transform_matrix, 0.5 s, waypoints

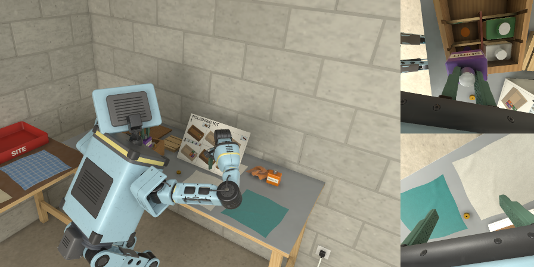R 411 -329 193, 0 0 -100, 1 100 0, 110. L 344 201 199, 0 0 -100, 100 5 0, 26. Base. Camera -644 -1161 1137, 64 60 -48, 70 -71 6
right matrix: -1.000 0.007 0.004 0.411 0.007 1.000 -0.003 -0.329 -0.004 -0.003 -1.000 0.193; gripper: 0.110
left matrix: -0.049 0.999 -0.001 0.344 0.999 0.049 0.005 0.201 0.005 -0.001 -1.000 0.199; gripper: 0.026
base: 0.000 0.000 0.000

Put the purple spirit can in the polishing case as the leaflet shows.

left matrix: -0.051 0.999 0.005 0.345 0.999 0.051 -0.001 0.202 -0.002 0.005 -1.000 0.146; gripper: 0.000
